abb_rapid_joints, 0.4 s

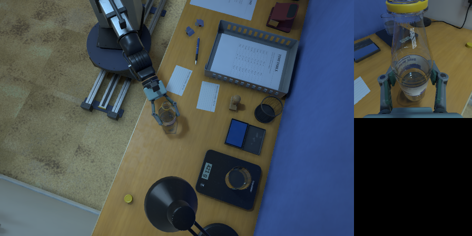R joints -33 77 52 57 0 -7 -1, 695 420 850, 79 51 -34, 55 -84 0, 60. Torso joints 561. Base. Camera 982 476 1783, -30 -3 -95, -8 100 0
MoveAbsJ [-33.1,77.5,52.0,56.9,0.4,-7.4,-0.6], vmax, fine, tool0;
g_MoveTo 60.2;
Set_torso [560.8];
Set_base [0.0,0.0,0.0];

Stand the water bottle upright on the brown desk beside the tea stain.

MoveAbsJ [-33.1,77.1,52.5,57.4,0.3,-7.1,-0.5], vmax, fine, tool0;
g_MoveTo 51.2;
Set_base [-0.1,0.0,0.0];
